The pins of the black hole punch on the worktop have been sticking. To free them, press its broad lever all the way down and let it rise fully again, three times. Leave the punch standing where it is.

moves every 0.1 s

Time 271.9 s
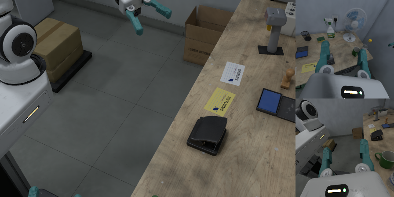C548 R456642319519507598598500481072e410572292 L505607407561529427422511439072e418548409

R499499500 L499499500500500500492
L504506499501498502500
L512516498501494504479
L520528496502490507500
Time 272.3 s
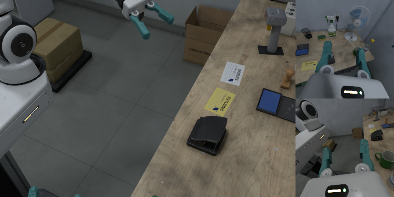C548 R456641319519507598598500480072e410572292 L508612406564532430425508435052e420548410

L527537495503487510475
L531542495504485511500
L532544494504484512486
L530544495504484512500
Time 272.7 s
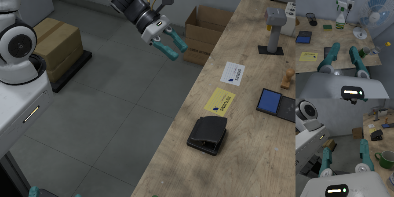C548 R456642319520507598598500480072e410572292 L520627404570544443436502423024e429550418

L529544495505484511487
L528545495505484511500
L528546495505483512489
L527546496504483512500
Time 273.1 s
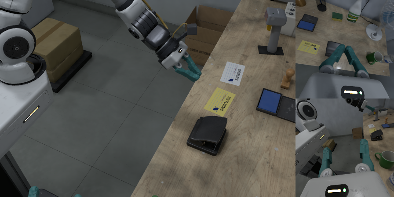C548 R456641319520507598598500480072e410572293 L533646402572558462455498411000e444557424

L526547496504484512500e543522483
L524548497505484512500e542524467
L524547497505484512500e539527457
L522543498505485511500e534529457
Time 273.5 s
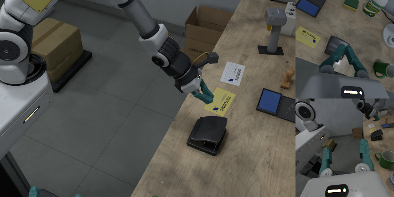C548 R456642319520507598598500480072e410572293 L544667400567572481475497403000e461568415

R498499500 L519538499504486509500e529529464
L515531500503489507500e522527473
L510524501503491506500e516523481
L506515501502494504500
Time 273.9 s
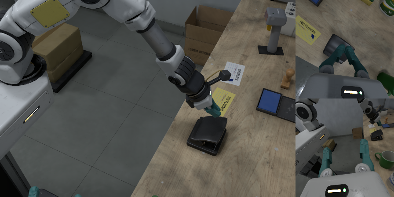C548 R456642319520507598598500480072e410571293 L552682399559581495492499400000e471578404

hold
L499500500
hold
L499499500
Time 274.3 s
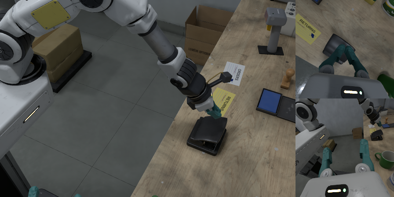C548 R456641319519507598598500480072e410571293 L552682399559581496493500400000e471580403

L501503500
L506516501
L510530501
L509537501
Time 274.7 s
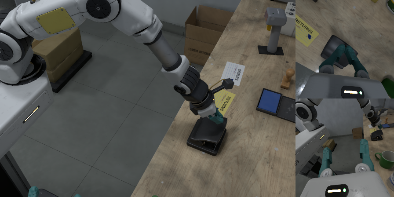C548 R456641319520507598598500480072e410571293 L555691400558581496493500400000e475586403

L506536500
L504528499
L504520498
L501515498
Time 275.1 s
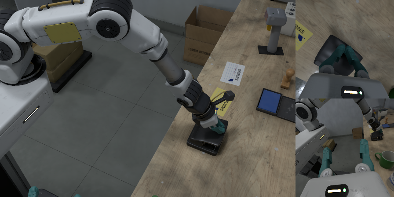C548 R455641319520507598598500480072e410571293 L558701399559580496493500400000e479597401

L500512499
L499510500
L498510500
L498511500
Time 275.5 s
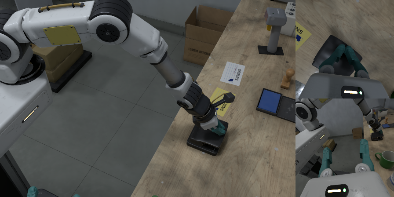C548 R455641319519507598598500480072e410572292 L558702399560580496493500400000e479599400

L498512500
hold
hold
L496504501
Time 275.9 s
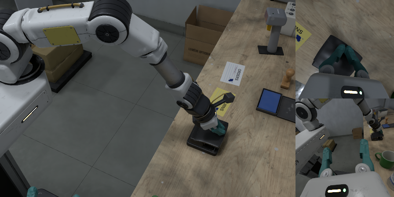C548 R455641319519507598598500480072e410572292 L558702399560580496493500400000e479600400

L495496502
L493487503
L492483503
L495485502
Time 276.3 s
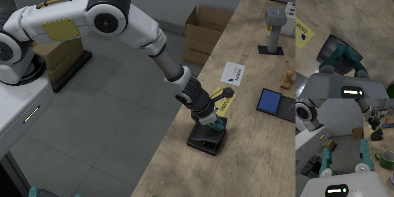C548 R456642319519507598598500480072e410572293 L556697400559581496493500400000e478594402

L498489500
L500499500
L499510500
L501516499
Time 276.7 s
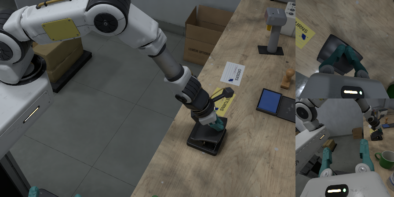C548 R456641319519507598598500480072e410571293 L557698399559581496493500400000e478594401

L503515498
L502513498
L501511499
L500509499
